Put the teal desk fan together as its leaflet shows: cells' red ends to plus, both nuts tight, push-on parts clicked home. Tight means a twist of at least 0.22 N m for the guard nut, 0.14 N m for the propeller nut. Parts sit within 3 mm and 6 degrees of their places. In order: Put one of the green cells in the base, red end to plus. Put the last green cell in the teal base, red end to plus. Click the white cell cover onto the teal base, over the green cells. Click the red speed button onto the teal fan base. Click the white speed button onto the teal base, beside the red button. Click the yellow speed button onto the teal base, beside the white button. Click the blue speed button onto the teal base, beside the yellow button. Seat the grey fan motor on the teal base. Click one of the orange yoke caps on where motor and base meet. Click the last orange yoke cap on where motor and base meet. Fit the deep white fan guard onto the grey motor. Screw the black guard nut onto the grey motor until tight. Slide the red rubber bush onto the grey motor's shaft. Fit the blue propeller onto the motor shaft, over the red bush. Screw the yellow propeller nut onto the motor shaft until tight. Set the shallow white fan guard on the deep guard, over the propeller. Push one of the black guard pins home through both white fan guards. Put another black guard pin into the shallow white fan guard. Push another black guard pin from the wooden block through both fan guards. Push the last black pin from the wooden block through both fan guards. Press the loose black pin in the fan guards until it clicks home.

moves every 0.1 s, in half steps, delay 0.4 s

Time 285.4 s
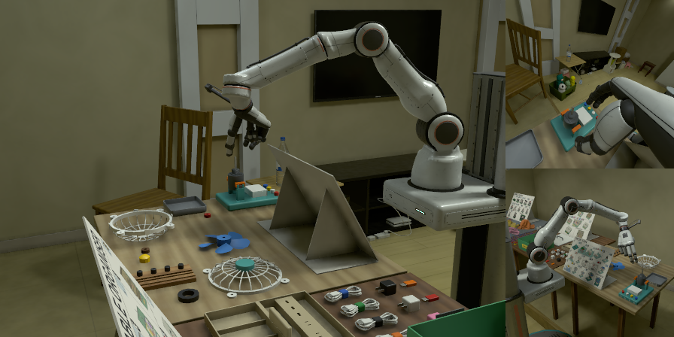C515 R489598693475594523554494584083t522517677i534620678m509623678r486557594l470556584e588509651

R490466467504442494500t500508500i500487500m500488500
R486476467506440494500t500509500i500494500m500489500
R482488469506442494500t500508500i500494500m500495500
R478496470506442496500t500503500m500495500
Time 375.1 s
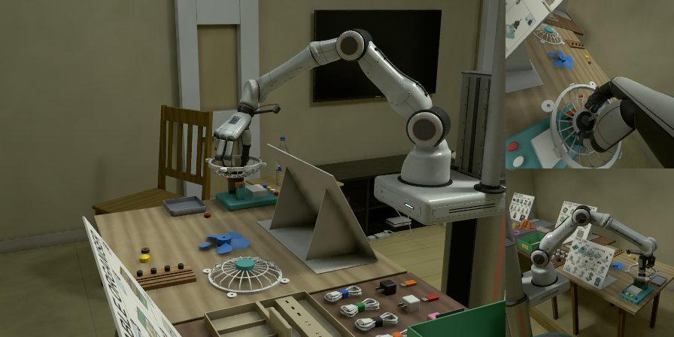C515 R484622713498600500443499418059t522526677i533607678m509607678r486557594l469555584e585515695

R504500498500476494500
hold
hold
hold
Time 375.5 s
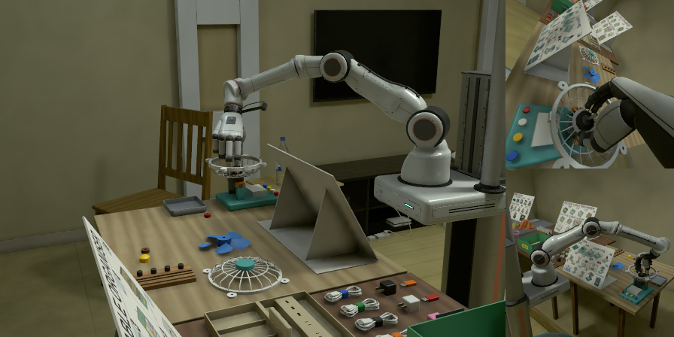C515 R484622713498600499493498400059t522526677i533607678m509607678r486557594l469555584e573532700

hold
R504498498
R506498498502500500500t500503500i500498500m500498500
Rt500505500i500496500m500495500
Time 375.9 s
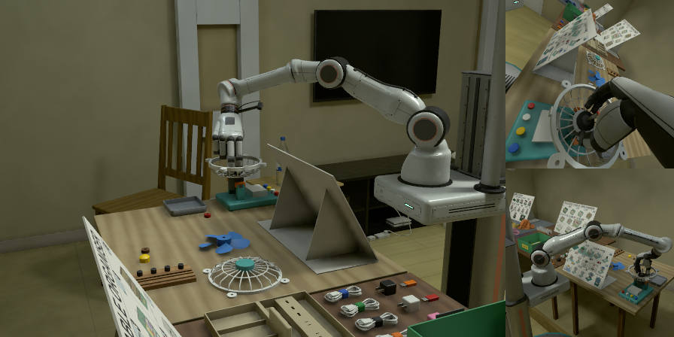C515 R484622713500600499500499400059t522526677i533607678m509607678r486557594l469555584e570537701

Ri500496500
R502498500t499504500i500496500m500495500
Rt499504500i500496500m500496500
Rt500504500i500496500m500496500
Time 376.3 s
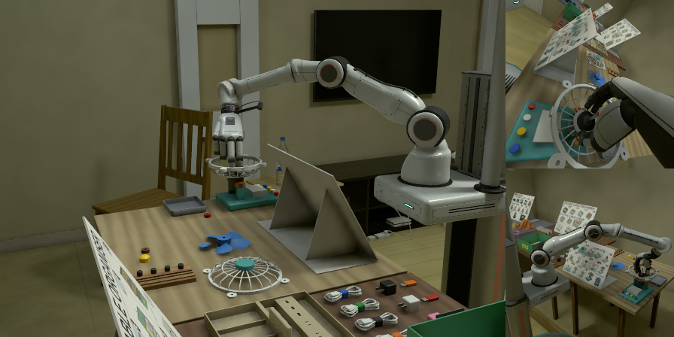C515 R485623713500600499499499400057t522528677i533606678m509606678r486557594l469555584e570537701

Rt500504500i500496500m500501500
Rt500499500i500496500
Rt500503499i500499500m500498499l501500500
Rt501509498i500497499m500494499r500500497l501501498
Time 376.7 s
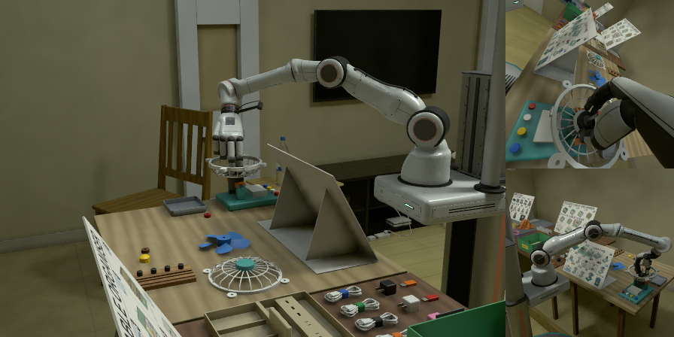C515 R485622713500600499500499400045t521533677i533600678m509601678r486557594l469555584e570537701

Rt501514497i499494498m500492498r500500496l501501496
Rt501514497i499493498m500492498r500500496
R502498498500504500500t501514497r500500496l501501496
R502498498500516500500r500500496l501501497
R504498498500530502500r500501496l501501497
R504498498500548502500r500501496l500501497
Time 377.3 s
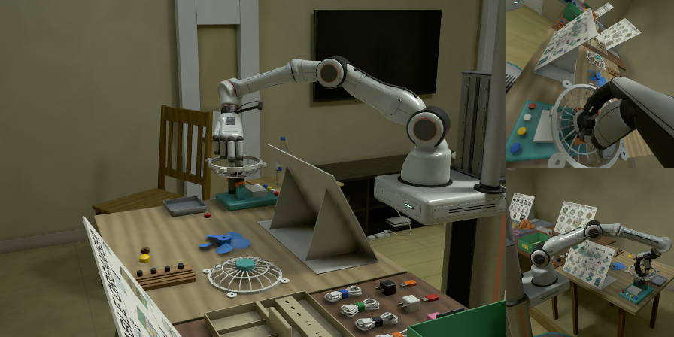C515 R485622714500600499500499400043t521535676i534599678m509600678r486557591l470556581e570537701

R504498498500562502500
R504498498500570502500r500501496l500501497
R504498498500572502500
R504498498500570504500r500501497l500501497
